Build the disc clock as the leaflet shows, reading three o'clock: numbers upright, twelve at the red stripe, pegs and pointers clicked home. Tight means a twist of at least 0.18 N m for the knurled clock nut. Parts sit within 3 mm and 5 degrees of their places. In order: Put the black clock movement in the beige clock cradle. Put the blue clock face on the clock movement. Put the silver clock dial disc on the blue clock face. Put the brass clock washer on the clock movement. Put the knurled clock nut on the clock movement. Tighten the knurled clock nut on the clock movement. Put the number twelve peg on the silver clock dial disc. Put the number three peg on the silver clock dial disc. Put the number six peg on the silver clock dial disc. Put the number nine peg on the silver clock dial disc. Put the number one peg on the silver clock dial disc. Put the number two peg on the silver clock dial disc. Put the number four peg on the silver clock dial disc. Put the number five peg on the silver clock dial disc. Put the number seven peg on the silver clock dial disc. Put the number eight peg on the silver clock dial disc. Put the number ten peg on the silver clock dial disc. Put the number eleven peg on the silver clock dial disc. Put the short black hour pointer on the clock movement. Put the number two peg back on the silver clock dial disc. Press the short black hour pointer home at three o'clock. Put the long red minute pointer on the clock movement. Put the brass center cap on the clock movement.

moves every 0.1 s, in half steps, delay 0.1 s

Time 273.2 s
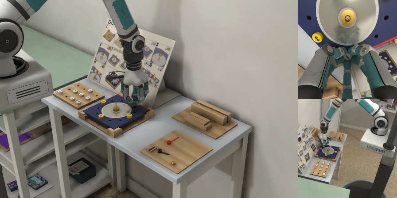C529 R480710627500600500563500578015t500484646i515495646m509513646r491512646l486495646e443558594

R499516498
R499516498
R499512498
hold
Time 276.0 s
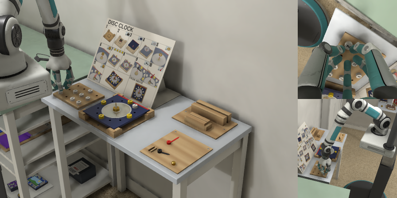C529 R398713667500600500593500536026t500479647i520494647m512517646r488517646l480494646e394560620

R494528502
R501512497
R501504496500500500500
hold
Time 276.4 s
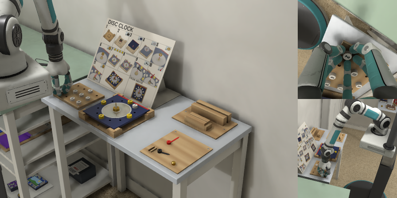C529 R397717668500600500593500536026t500479646i520494646m512517646r488517646l480494646e393563622

hold
R501504497t500501500i499500500r500499500l501500500
R501506497t500504500i496501500m498497500r502496500l504501500
hold
Rt500504500i496501500r503497500l504501500
Rt500505500i496501500m498497500r503497500l504501500
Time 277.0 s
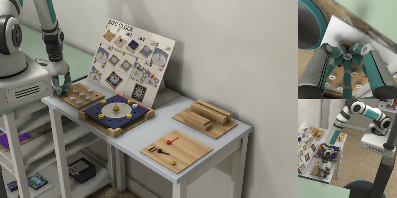C529 R397717668500600500593500536020t500482647i517495647m511515646r489514646l483495646e393563622

Ri495501500m498497500r500501500l500499500
Rt500502499i499500499m500500499r501499499l501500499
R503504497t500505497i493502496m496495496r505494496l507502496
R502490495t500508495i488504492m493489493r509488492l514505492
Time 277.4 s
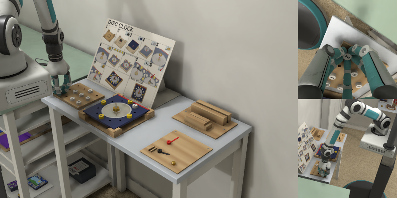C529 R397717668499600500593501536018t500484647i516495646m510514646r490514646l484495646e393563622

R504466494t500511493i484505490m491487491r510486490l517505490
R517434488t500511494r510487491l516505491
R534416475i485505491
R564432458
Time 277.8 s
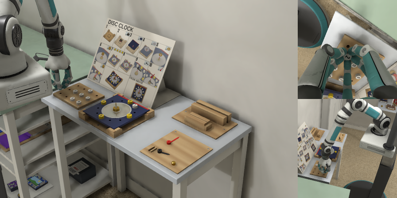C529 R401705665500600500593500536016t500485646i515495646m509513645r491513646l485495646e395553616

R591462440m491488492
R606484433
R608492432
R607496430
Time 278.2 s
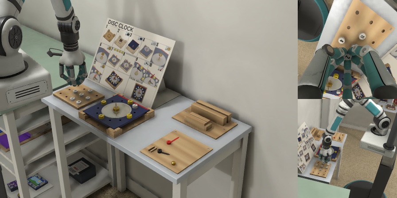C529 R423700652499600500593500536016t500485646i515495646m509513645r491513646l485495646e408547607

R606498428
R607498430
R609496430
R609496430
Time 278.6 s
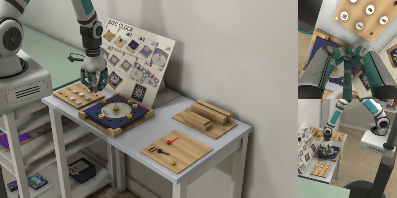C529 R446700637499600500593501536016t500485646i515495646m509513645r491513646l485495646e422546599

R607496430
R608498432
R606502433
R591520440
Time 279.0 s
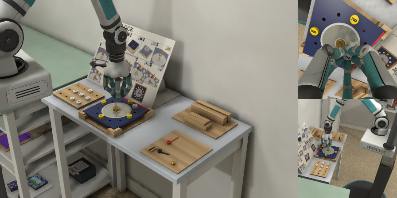C529 R470700623499600500593501536016t500485646i515495646m509513645r491513646l485495646e435547590

R573542453
R541548473
R513540489
R499528498
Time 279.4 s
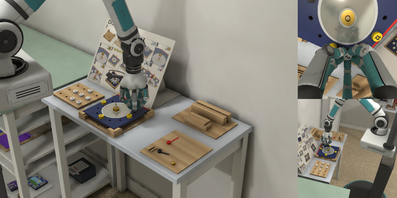C529 R480709616499600500593501536016t500485646i515495646m509513645r491513646l485495646e444555589

R497518499m491489492r508487491
R499516498
R499520498
R497520499
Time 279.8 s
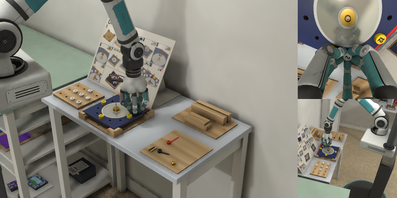C529 R480711617500600500593500536015t500485646i515495646m509513645r491512645l486495645e445557590

hold
hold
hold
R499516496
R499512498
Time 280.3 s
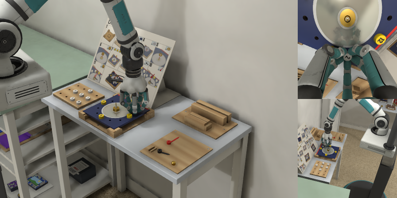C529 R480711617500600500593500536015t500485646i515495646m509513645r491512644l486495645e445557590

R499510498
R499508496
R499506496
R499504496
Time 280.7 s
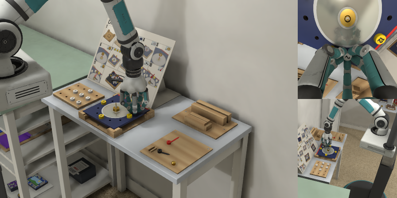C529 R480711616500600500593500536015t500485646i515495646m509513645r491512645l486495645e445557589

R497502497
R496500499
hold
hold
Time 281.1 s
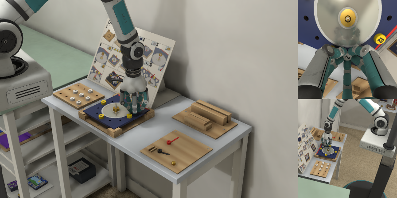C529 R480711617500600500593500536015t500484646i515495646m509513645r491513645l485495646e445556589

R498496501m492488492r509487492
R498498501
R501498502t500509495i487504493m493490494r508489493l514504492
R502496499t500507497i489503495m495492496r507491495l511504494
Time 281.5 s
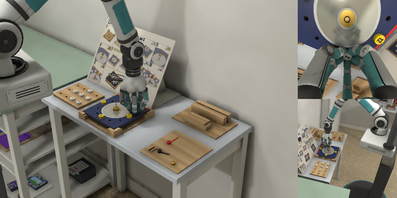C529 R480711617500600500593500536015t500484646i515495646m509513645r491513645l485495646e445556590

R503498497t500507496r507491494
R501500497i489503494m494492495
R501504497l511503494
Rt500508496i488504493m493491494r507490493l512503493
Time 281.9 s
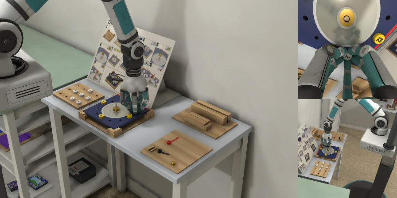C529 R480711617500600500593500536016t500484646i515495646m510513646r491513646l485495646e445556590

R499504498t500509495i487505492m492490493r508488492l514504492
R501504496t500510494i485505491m491489492r509487491l515505491
R502500493t500511494l516505491
R502500493
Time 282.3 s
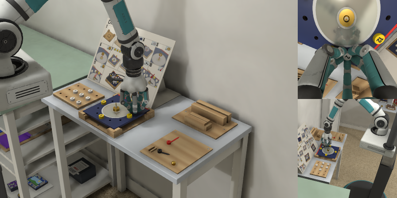C529 R480711617500600500593500536015t500484646i515495646m510513645r491513645l485495646e445556589

hold
R498498494
R497498492
R499502492
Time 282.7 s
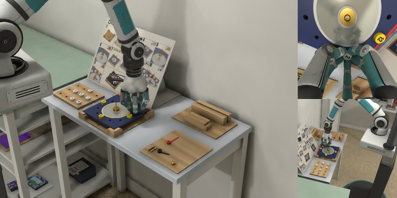C529 R480711616500600500593500536015t500484646i515495646m509513645r491513645l485495646e445556589

R501504496
hold
R499504496r509486490l516505490
R497504497
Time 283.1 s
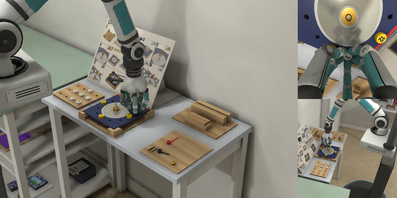C529 R480711616500600500593500536015t500484646i515495646m510513645r491513645l486495646e445556589

R495500498
hold
R495500498
R493498498t500509496i487505493m492490494r508487492l514504492
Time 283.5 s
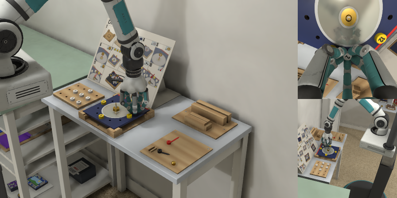C529 R480711616500600500593500536015t500484646i515495646m509513645r491512645l486495646e445556589

R493500498t500510494i485505491m491489492r509486490l516505490
R497502499t500508496i487504493m492491494r508488492l514504492
R499504498t500507496i489503494m493492494r507489493l512503493
Rt500508496i487504493m493490494r508488492l514504492
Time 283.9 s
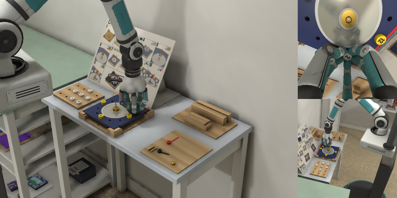C529 R480711616500600500593500536015t500484646i515495646m509513645r491512645l486495646e445556589

R499502496t500510495i485505492m492489493r509486491l515505491
R499504496i485505491m491488492r510486490l516505490
hold
R499504496
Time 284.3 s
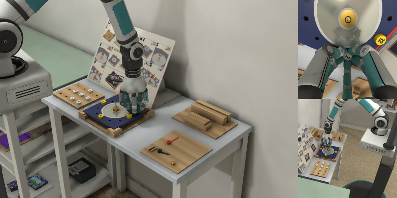C529 R480711617500600500593500536015t500484646i515495646m510513645r491512645l486495646e445556590

R499504496
R499506496502500499500
R499506496504500501500
R499506496504500501500
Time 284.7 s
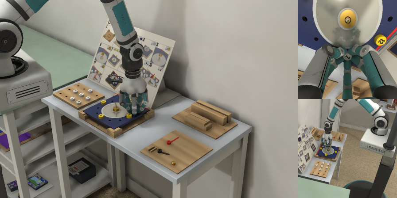C529 R480712617500600502593499536015t500484646i515495646m509513645r491512645l486495646e445557589

R499508496504500501500
R499510498
R499512498504500501500
hold
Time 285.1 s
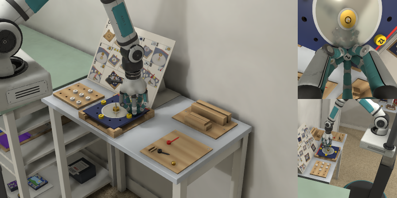C529 R480712616500600505593499536015t500485646i515496646m509513645r491513645l486495646e446557588

R499514498503500503500t500510494i484505491r509488492l515505491
R499516498502500506500
R499516498502498506500
R497516499500498506500
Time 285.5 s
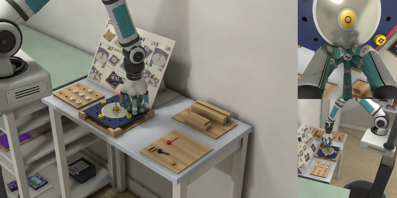C529 R480712616496600506593501536015t500485645i515496646m509513645r491512645l486495645e447558588

R497516497500500506500
hold
hold
R495514498499500503500
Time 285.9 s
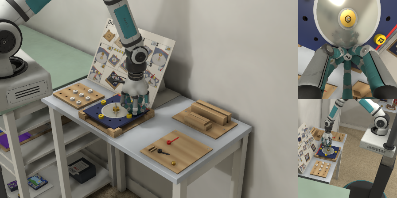C529 R480712616494600506593503536015t500484645i516496646m510513645r491512645l486495645e448558587

R496512499
R497508497
R496506495
R494504496
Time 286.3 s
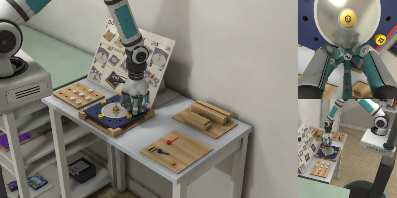C529 R480712616493600505593504536015t500484645i516495646m510513645r491512645l486495645e448558587

R494502496
R494500496
hold
hold
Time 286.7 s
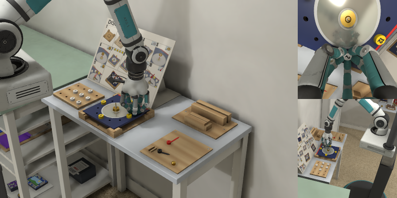C529 R480712616493600505593504536015t500484645i516496646m509513645r491513645l486495645e448558587

R496498499
R497498497
R499502496
R499504496
R497506497
R497508497
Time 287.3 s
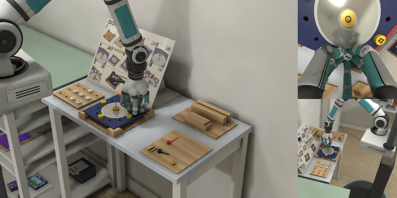C529 R480712616493600505593504536015t500484645i515496646m509513645r491512645l486495645e448558587

R499506498
R500504500
R502504499
R501502497
R503500497
